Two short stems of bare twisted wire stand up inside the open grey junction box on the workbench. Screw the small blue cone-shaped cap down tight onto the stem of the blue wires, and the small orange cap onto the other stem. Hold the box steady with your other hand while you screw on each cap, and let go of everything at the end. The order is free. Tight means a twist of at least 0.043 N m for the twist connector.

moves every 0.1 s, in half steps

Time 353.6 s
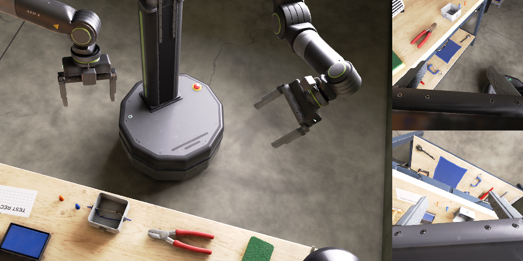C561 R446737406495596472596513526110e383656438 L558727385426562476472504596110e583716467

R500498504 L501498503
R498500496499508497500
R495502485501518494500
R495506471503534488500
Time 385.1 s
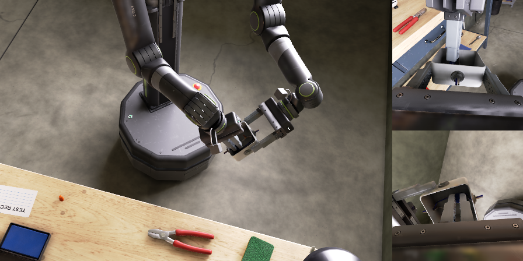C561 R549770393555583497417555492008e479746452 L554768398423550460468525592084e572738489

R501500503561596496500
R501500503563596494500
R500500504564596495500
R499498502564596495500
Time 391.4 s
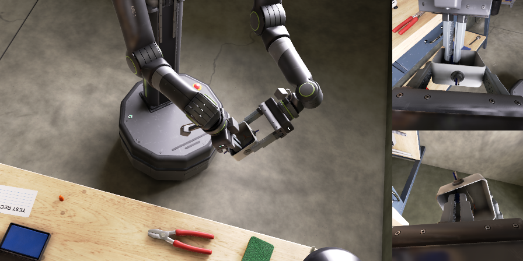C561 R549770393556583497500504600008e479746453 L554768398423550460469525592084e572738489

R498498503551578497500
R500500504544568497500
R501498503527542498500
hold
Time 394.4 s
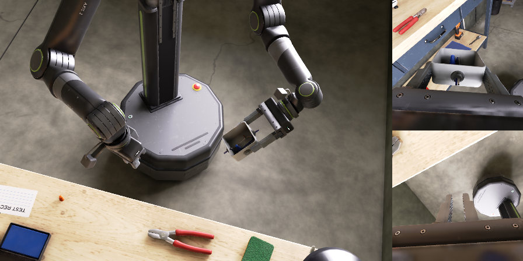C561 R472755370518598500417515553018e422723426 L554768398423550460468525592084e572738490

R390494465489432517500
R390494465491432515500
R393500467492436516500
R396506466493440515500
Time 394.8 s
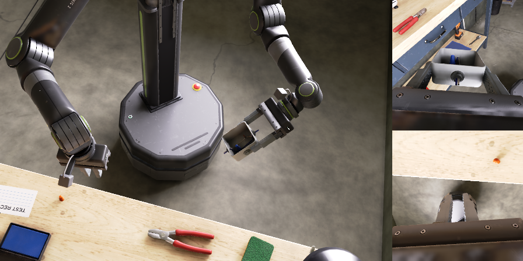C561 R448755361507600501400507506018e410712425 L554768398423550460468525592084e572738490

R401518467497448512500
R404530469498458511500
R421532475497470508500
R447524484498480503500
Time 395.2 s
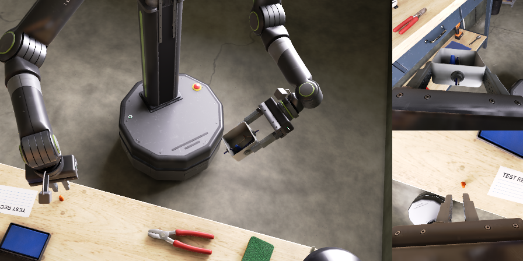C561 R429762354501600501402501478018e407708424 L554768398423550460468525592084e572738490

R474512493498490503500
R493502500499496502500
hold
hold
R501498503
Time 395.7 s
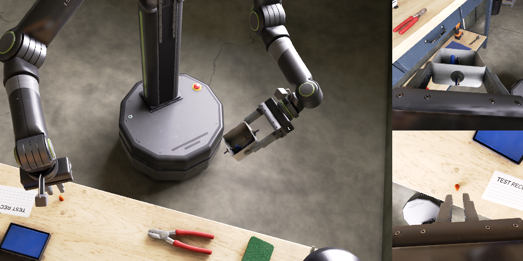C561 R427763353500600500403500475018e407708424 L554768398423550460468525592084e572738490

R501500503499500502508
R501506503
R502514504
R502522504
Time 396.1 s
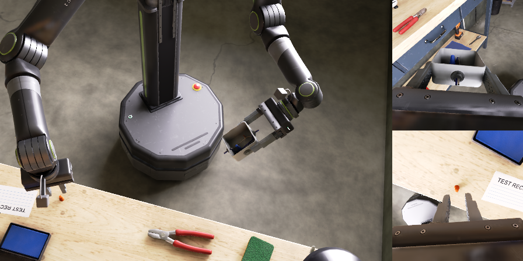C561 R427765353499600500403499475026e408709424 L554768398423550460468525592084e572738490

R501526503
R502528501
R502528504
R502526504
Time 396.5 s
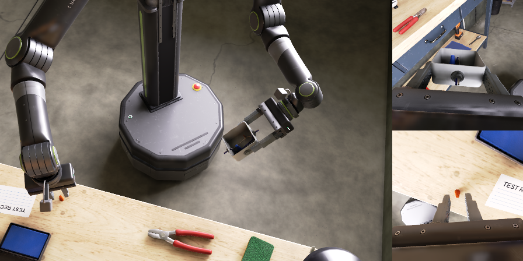C561 R428771353499600500403499475026e410712425 L554768398423550460468525592084e572738490

R502522504
R501514503498500499500
R501506503
hold
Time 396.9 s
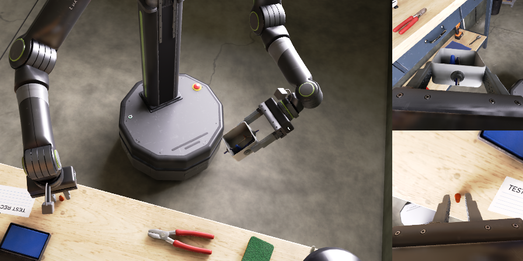C561 R428775353500600500403500475026e412714425 L554768398423550460468525592084e572738490

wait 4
R502496504
hold
hold
hold
R501496503500500500474
hold
hold
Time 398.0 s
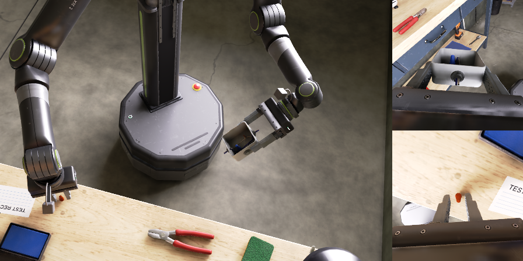C561 R428775353500600500403500475022e412714425 L554768398423550460468525592084e572738490

hold
hold
hold
R500490504
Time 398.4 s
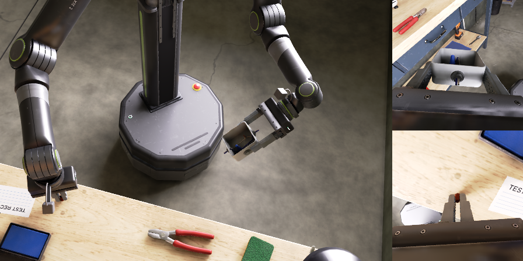C561 R428775353500600500403500475008e412714425 L554768398423550460468525592084e572738490

R500478504
R501460503
R501438503
R501428503
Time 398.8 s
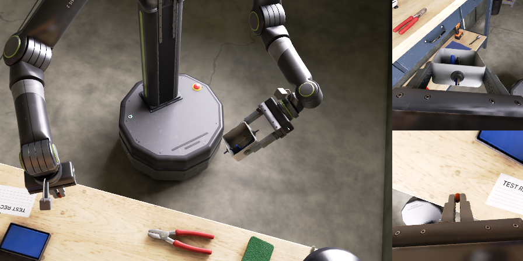C561 R428767353500600499403500475008e408710425 L554768398423550460468525592084e572738490

R500430504
R500442504
R501458503
R501476503
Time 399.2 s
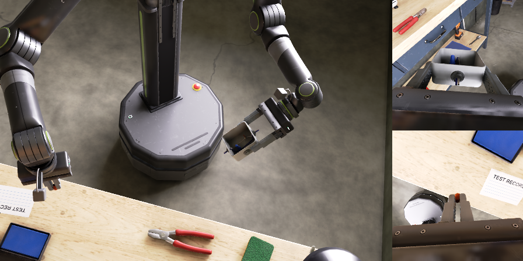C561 R428755353500600500403500475008e404704423 L554768398423550460468525592084e572738490

hold
hold
hold
hold
R517496511501486498500
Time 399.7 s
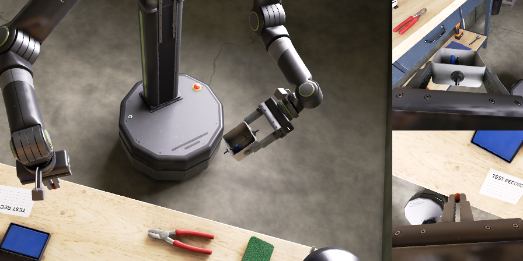C561 R428754353500600500403500475008e404703423 L554768398423550460468525592084e572738490

R538496519502468497500
R562498529500444493500
R581498536499424490500
R591496540497418489500
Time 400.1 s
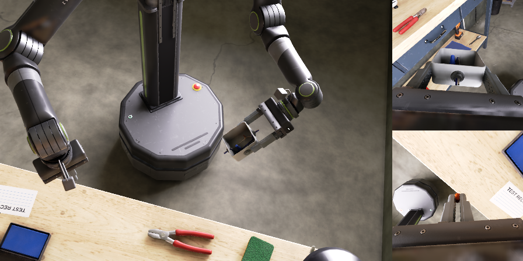C561 R440754358505600501421504439008e406707424 L554768398423550460468525592084e572738490

R595496540495416490500
R594496542493416489500
R594496542491416488500
R596498543488416485500
